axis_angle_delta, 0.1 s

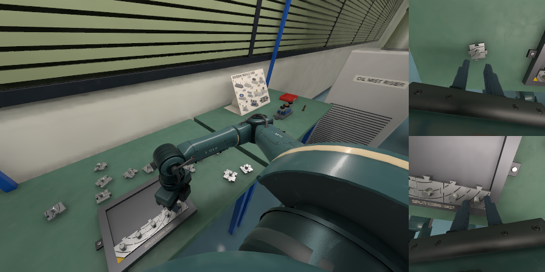R 328 -139 48, 0 0 -100, 41 -91 0, 28. L 395 253 110, 0 -1 -100, -17 -99 1, 28. Base. Camera 96 -56 496, 62 -52 -59, -64 -77 0

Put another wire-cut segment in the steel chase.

right position: 0.4 0.2 1.7
left gripper: 2.9
base: 0.0 0.0 0.0
